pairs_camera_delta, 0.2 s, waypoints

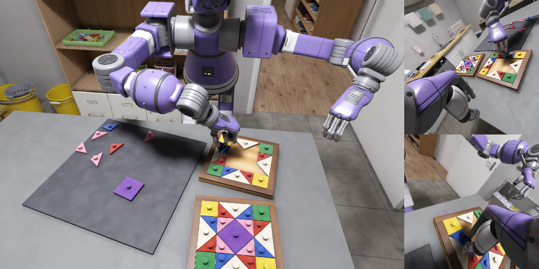R 70 27 820, 0 74 68, 96 -18 20, 4, tips 15 30 125, 16 55 126, 7 44 70, -10 41 62. L 381 -11 740, -1 74 67, 73 -45 51, 25, tips 15 -27 124, 21 -67 125, 4 -67 125, -12 -67 122. Base. Camera 638, 1 -74 -67

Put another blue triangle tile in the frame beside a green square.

R: position x=+16 y=+1 z=-1 rotation rx=-0.1 ry=+6.7 rz=+6.1 grip=-4 thumb thumb_x=+1 thumb_y=+5 thumb_z=-1 index index_x=+1 index_y=-5 index_z=-2 middle middle_x=+0 middle_y=+0 middle_z=+0 ring ring_x=+0 ring_y=+0 ring_z=+0 | L: position x=+0 y=+0 z=+0 grip=-1 thumb thumb_x=+0 thumb_y=+0 thumb_z=+0 index index_x=+0 index_y=+0 index_z=-1 middle middle_x=+0 middle_y=+1 middle_z=+0 ring ring_x=+0 ring_y=+0 ring_z=+0 | base forward=+0 left=+0 turn_left=+0.0
